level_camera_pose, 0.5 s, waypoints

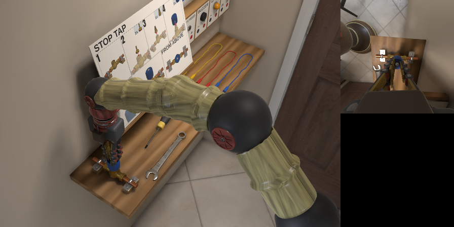R -156 922 657, 1 100 2, -89 0 46, 17. Camera 1040, 2 74 67, 100 -3 0
R461730414501600502411500546017

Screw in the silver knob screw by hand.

R461731414501600502416500555008
